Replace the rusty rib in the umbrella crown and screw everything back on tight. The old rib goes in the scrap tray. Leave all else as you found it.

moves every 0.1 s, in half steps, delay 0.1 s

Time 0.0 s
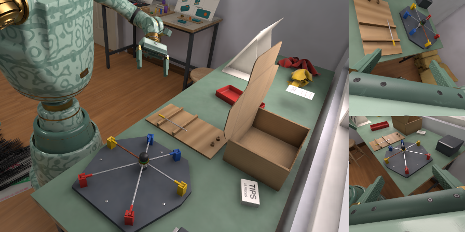C537 R418593340584546529539487409110e330585381 L491609465509555417414462465110e459588577

hold
L500498500
L496494497497502499500
L493486490490504498500
L490476485485506496500e501498502
L488464479480508496500e502494504
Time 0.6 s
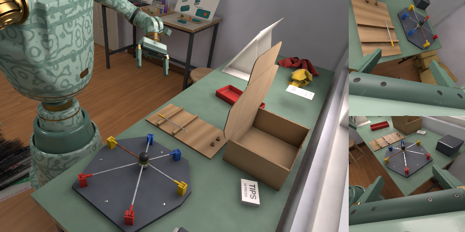C537 R418594340584546529539487409110e330585381 L490607463508551414413461469110e459588577

L487452478473510495500e501496502
L488442477466508495500e497498504
L494434479462504492500e498498505
L500424482458500492500e498496505
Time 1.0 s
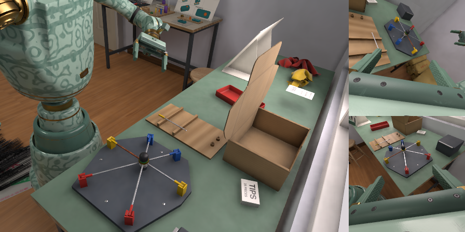C537 R418594340584546529539487409110e330585381 L488598459504535406411459481110e459587577

L510418488456494493500e498496505
L525416497456486493500e497496504
L538418506457476494500e497498504
L554428515460468495500e497498504
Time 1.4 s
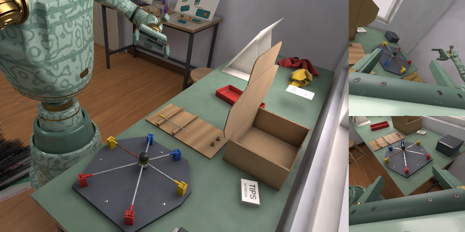C537 R418593340584546529539487409110e330585381 L490580456510504401409460490110e459586578

L567440527468460498500e497498504
L585458541476448501500e497496504
L589480550485446505500e497498504
L588504557495444509500e497498504
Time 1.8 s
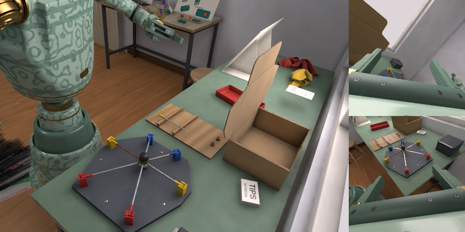C537 R418593340584546529539487409110e330585381 L505568462538481409414458473110e459585579

L584530561507442514500e499496503
L573550566518444518500e500496504
L561566568529450522500e500496504
L545578569537456524500e499496503
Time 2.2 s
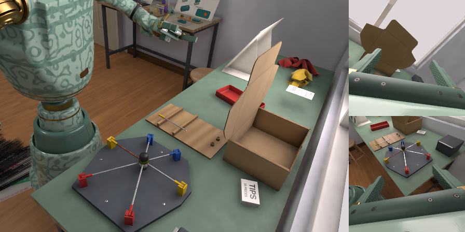C537 R418594340584546529539487409110e330585381 L524575477576493435440453435110e459583581

L530584565542462526500e499496503
L513584563545470527500e501496502
L502580559545478527500e501496502
L493574553545484527500e501498502
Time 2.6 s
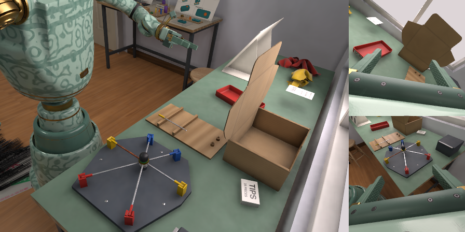C537 R418594340584546529539487409110e330585381 L529593491588526459467469411110e458582582

L485564547541488524500e500498500
L482554540536494523500e500498500
L482542531529496519500
L486530525521498514500
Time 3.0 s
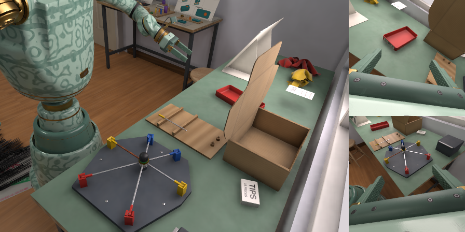C537 R418593340584546529539487409110e330585381 L527606500584548475477490403110e458582582

L490520516514500511500
L494510510
L496502502503500501500
hold
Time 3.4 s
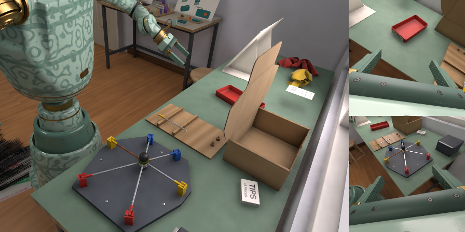C537 R418593340584546529539487409110e330585381 L524610504580557481477500403110e458581583

hold
hold
R503498501
R511498504500498496500
R525496505502498490500e509510496
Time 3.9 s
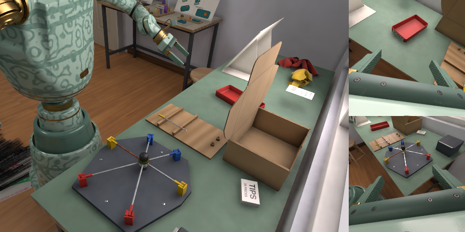C537 R418593340584546530539487409110e330585380 L524610503580557481477500403110e458581582

R540492509502498486500e513512491
R556490515504496480500e520518486
R572484520505494475500e529526481
R584476525508494471500e537530480
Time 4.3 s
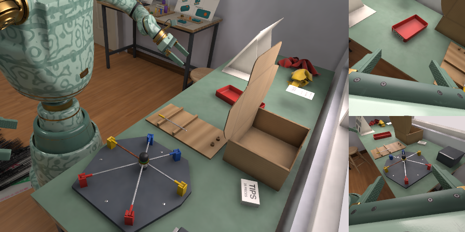C537 R429592342588534533540484410110e333588378 L524611503580557481477500403110e458581582

R594466532510494466500e542532477
R601458537513496462500e548532474
R606448543517496463500e555532471
R608438547523496462500e563532469
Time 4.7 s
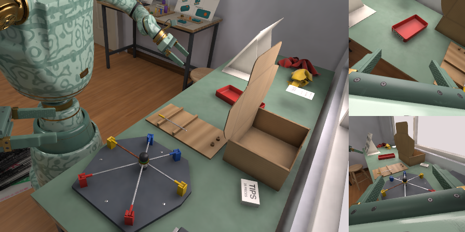C537 R453583351592504539539482410110e346596371 L524610503580557481477500403110e458581582

R606430552527496464500e569530468
R604428556531496467500e573526466
R598428559533498472500e574520465
R594430559537498480500e577512466
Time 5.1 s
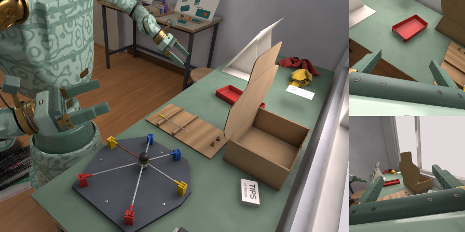C537 R476568363588473539539493408110e362601363 L524611503580557482477500403110e458581582

R589438563539498488500e579504465
R584452566536498496500e578498464
R579468566534498506500e578490464
R573486566530498516500
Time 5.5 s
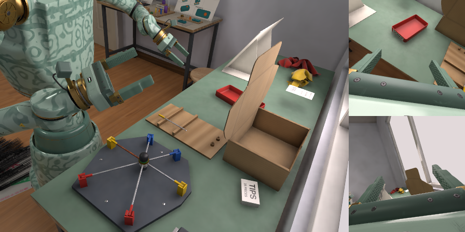C537 R496557377586459531540516410110e379601356 L524611503580557482478500403110e458581582

R567506567526500525500
R559526565518502531500e565468464
R549546558510504538500 L500500500
R536564551503508543500
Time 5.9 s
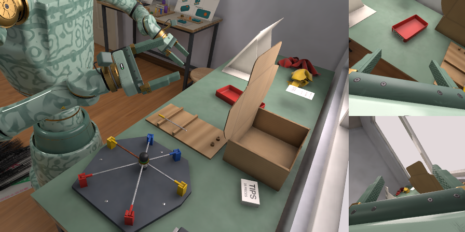C537 R509562391594475525533537413110e394595348 L524611503580557482478500403110e458581582

R523578542498510546500
R512588528490512547500e540452469
R499592512485512546500e533446468
R487592497480514546500e527450473
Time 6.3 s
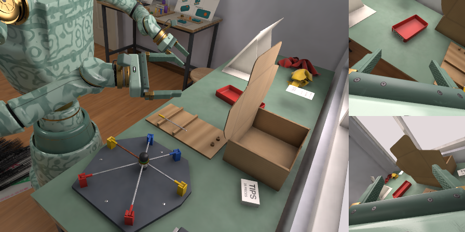C537 R512578397598505518514541410110e401589344 L524611503580557482477500403110e458581582

R477590485477516543500e522454478
R470582475475516539500e517458480
R465572466476514537500e512462483
R463562462476514532500e508466485
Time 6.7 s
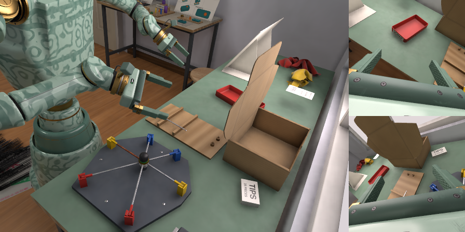C537 R506599392592539501491524403110e406577338 L524611503580557481477500403110e458581582

R463552462478512529500e508470489
R467542465480510523500e505476491
R471532468483510520500e504482494
R476522474486508516500e504486496
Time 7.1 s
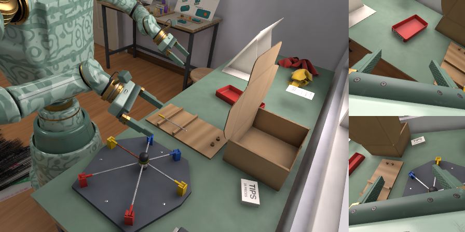C537 R499608384583554486480506402110e407572336 L524610503580557481477500403110e458581582

R482514482490504512500e503490496
R491508491e499494498
R496504496499502503500
hold
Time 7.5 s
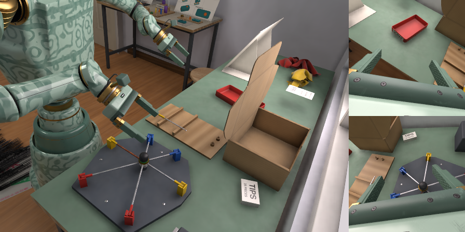C537 R496611381580557482478500403110e407570336 L524610503580557481477500403110e458581582

R500498500500500500500
R501498502
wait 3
R498498501
hold
hold
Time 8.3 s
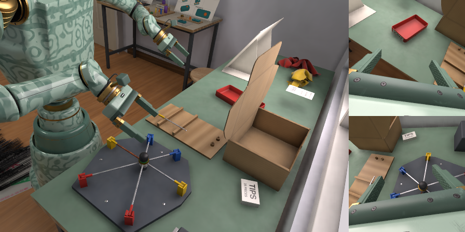C537 R496610382580557482478500403110e407570336 L524611503580557481477500403110e458581582

hold
B500502496
B500507484
B501515468
B502522453
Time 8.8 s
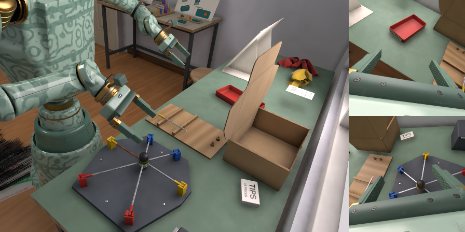C537 R493610379579557478473500404110e401570338 L527610499579557478473500404110e465581582

B503527442
B503530436
B503531433
B503530436
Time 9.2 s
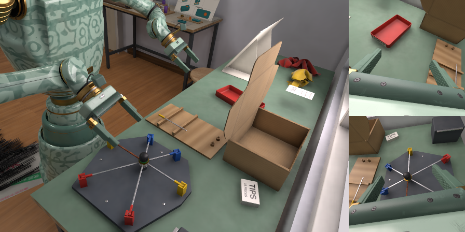C537 R480610374574557466458500409110e386570346 L533611487574557465457500410110e482581579

B503527443
B502521454
B501514469
B500507486
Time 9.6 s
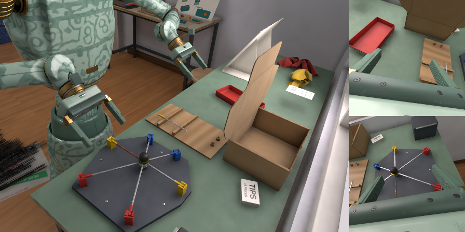C537 R467610370568557454444500417110e368570359 L538611473568557454443500418110e504581571

hold
hold
hold
hold
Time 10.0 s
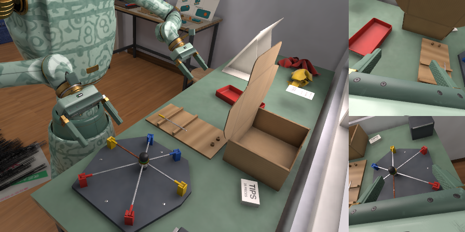C537 R466610370567557453443500418110e366570361 L538611472567557453442500418110e506581570

R505502510500500500460
R513506522500500500460
R522512541500502500460
R533520559500502500469
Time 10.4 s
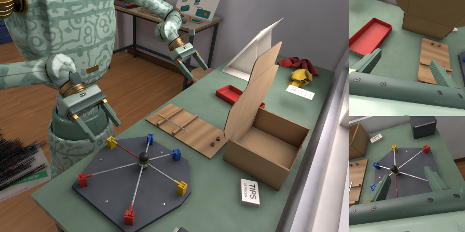C537 R468611373567557453442500418070e368572361 L538610472567557453442500418110e506581570

R543524573
R547526582499502499500
R549528586
R549528589500502500500
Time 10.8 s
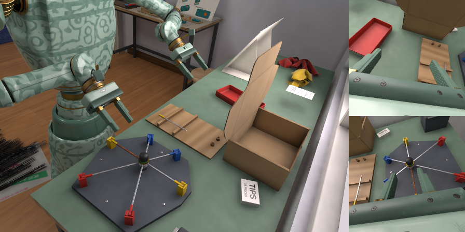C537 R479618392566557452441500419046e388589371 L538611472567557453442500418110e506581570

R549528586500502500500
R549528586e574546568
R549528586500502500500e571538571
R549526586
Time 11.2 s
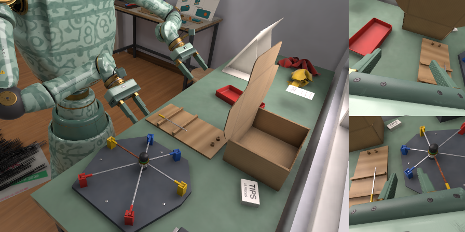C537 R490624411565557450440500420046e405600386 L538611472567557453442500418110e506581570

R548528588500502497500
R548528585
R544524577500500500500
R537522567500500500500
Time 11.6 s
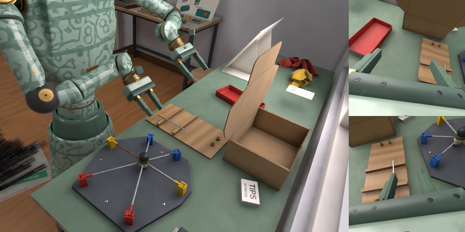C537 R501630429565557449438500421046e417605403 L538611472567557453442500418110e506581570

R525516547
R516508527
R506502511
R500500503
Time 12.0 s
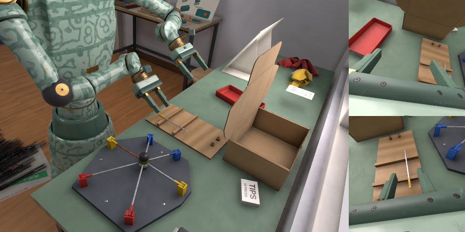C537 R505633436565557449438500421046e421606410 L538611472567557453442500418110e506581570

hold
hold
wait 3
R501500499
hold
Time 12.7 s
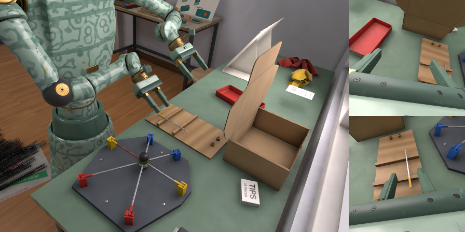C537 R505633436565557449438500421046e421605410 L538611472567557453442500418110e506581570

hold
hold
R503502497500502500480
R507508493
R515516486
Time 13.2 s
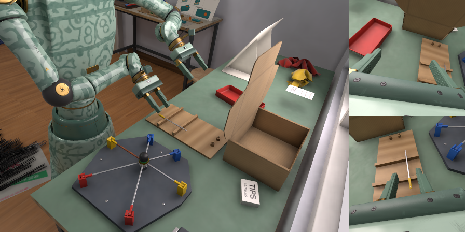C537 R506633436564557449438500422026e422605410 L538611472567557453442500418110e506581570

R523524480e516484488
R527528479
R527528479501502501500
R520522483
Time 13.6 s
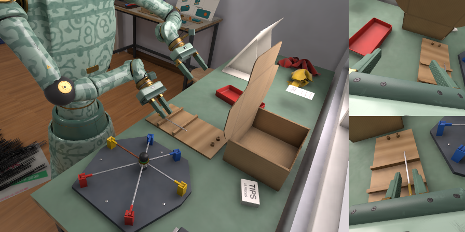C537 R511639432564557448437500422026e425602408 L538611472567557453442500418110e506581570

R512516489
R507510493
R504506496
hold
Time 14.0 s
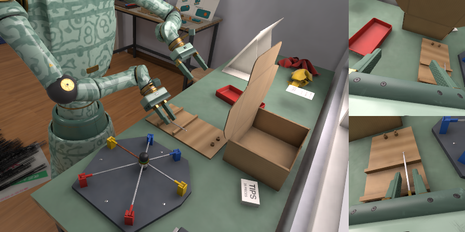C537 R513642429564557448437500422026e426601408 L538611472567557453442500418110e506581570

hold
R499498501500500500474
hold
hold
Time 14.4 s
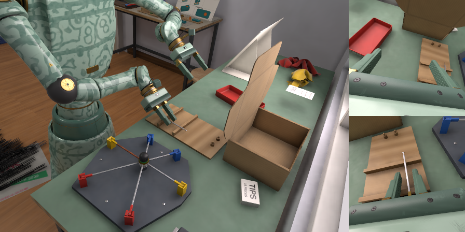C537 R514643429564557448437500422024e426601408 L538611472567557453442500418110e506581570

hold
hold
hold
R497492500
R497484500
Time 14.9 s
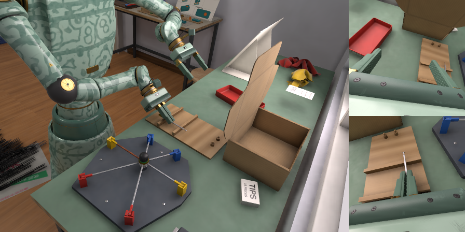C537 R513642429564557448437500422003e426601408 L538611472567557453442500418110e506581570

R495468503
R489452506
R481438507
R472432502
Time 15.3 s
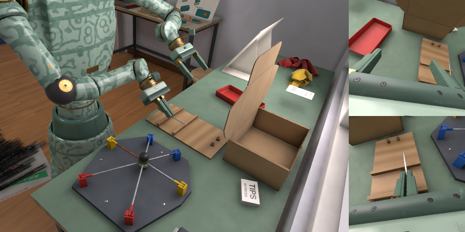C537 R512634430564557449437500422003e426601407 L538611472567557453442500418110e506581570

R462440482
R454452459499498499500e465502455
R448466438e454494435
R443476423500498500500
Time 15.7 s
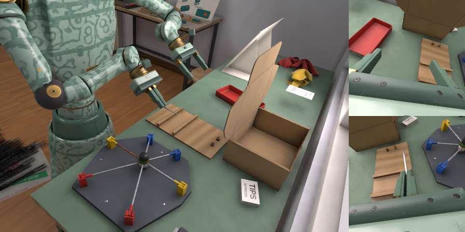C537 R503622425565557449438500421003e420603402 L538611472567557453442500418110e506581570

R443482417
R442484414499498501500
R442482414
R441482416500498500500
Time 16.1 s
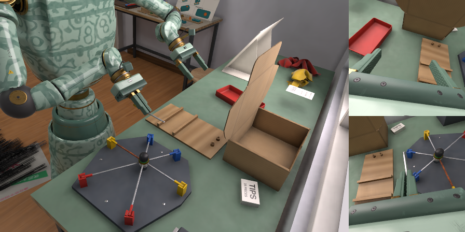C537 R491618407566557450440500420003e406599385 L538611472567557453442500418110e506581570

R443482417
R443482417501498501500
R443482417
R444482418500498500500
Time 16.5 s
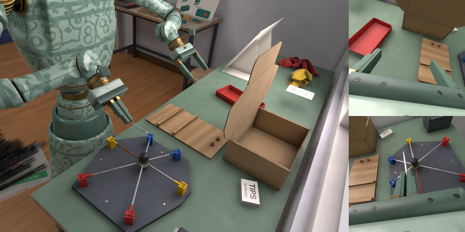C537 R478614388566557452441500419003e388589370 L538611472567557453442500418110e506581570

R449484425
R455486436500498500500
R469488457
R481492473
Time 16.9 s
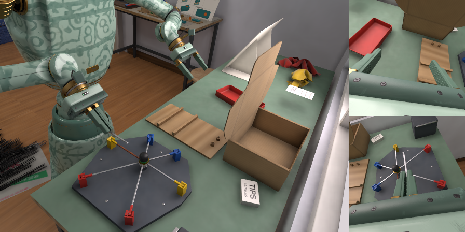C537 R467611372567557453442500418003e367574362 L538610472567557453442500418110e506581570

R492498488
hold
hold
hold
hold
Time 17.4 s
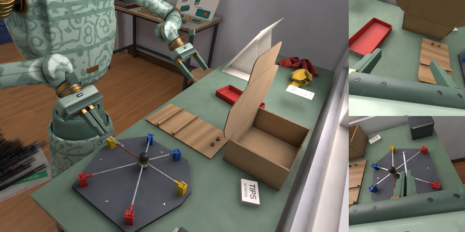C537 R466610371567557453442500418003e366572362 L538611472567557453442500418110e506581570

B500499500
B502492500
B507479500
B511464500
B514454500
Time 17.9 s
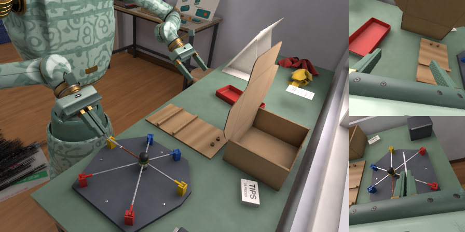C537 R465610367567557452442500418003e364572358 L537611469567557452442499418110e505581566

R497500495 B515449500
B515448500
B514453500
B511463500
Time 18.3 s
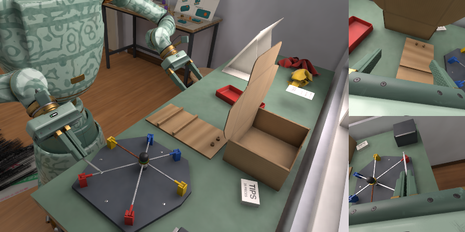C537 R457610345567557453442500418003e357572337 L529611447567557453442500418110e498581545

B507476500
hold
hold
hold
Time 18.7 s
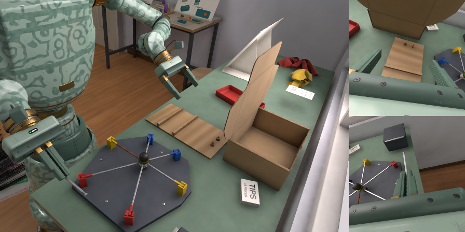C537 R454611333567557453442501418003e353572326 L525610435567557453442500418110e494581534

hold
hold
hold
hold
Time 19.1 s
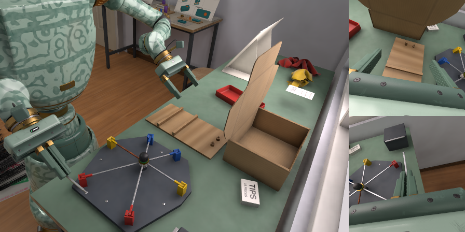C537 R454610334567557453442500418003e353572326 L526611436567557453442500418110e494581534

L497500495501504501460
L492502485506508502460
L486504471513512503460
L479506460517518505474
